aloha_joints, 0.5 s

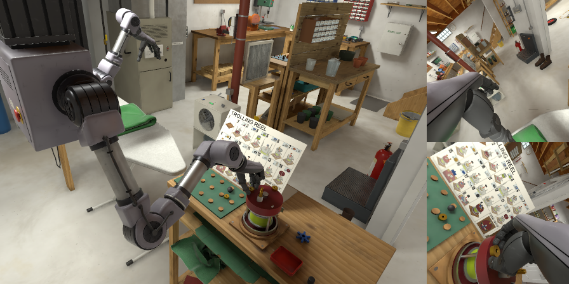R joints -1 29 120 12 -76 -3, 477 -420 161, 10 -33 -94, 98 18 5, 24, tips 15 27 124, 22 66 125, 5 66 125, -11 40 65, -27 38 59. L joints 53 27 97 28 -112 3, 592 425 415, 0 0 -100, -100 0 0, 96, tips 15 12 123, 26 -105 124, 5 -106 125, -16 -106 122, -40 -102 103. Torso joints 804. Base. Camera -188 -868 805, 61 61 -51, 73 -68 7
[0.925, 0.474, 1.687, 0.494, -1.954, 0.058, 1.00, 0.015, 0.012, 0.123, 0.026, -0.105, 0.124, 0.005, -0.106, 0.125, -0.016, -0.106, 0.122, -0.040, -0.102, 0.103, -0.017, 0.512, 2.093, 0.216, -1.320, -0.050, 0.25, 0.015, 0.027, 0.124, 0.022, 0.066, 0.125, 0.005, 0.066, 0.125, -0.011, 0.040, 0.065, -0.027, 0.038, 0.059, 0.804, 0.000, 0.000, 0.000]

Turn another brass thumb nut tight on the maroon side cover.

[0.924, 0.474, 1.688, 0.493, -1.953, 0.057, 1.00, 0.015, 0.012, 0.123, 0.026, -0.105, 0.124, 0.005, -0.106, 0.125, -0.016, -0.106, 0.122, -0.040, -0.102, 0.103, -0.088, 1.031, 1.976, 1.297, -0.974, -0.872, 0.18, 0.016, 0.034, 0.122, 0.022, 0.062, 0.124, 0.005, 0.064, 0.124, -0.011, 0.040, 0.066, -0.027, 0.038, 0.060, 0.804, 0.000, 0.000, 0.000]
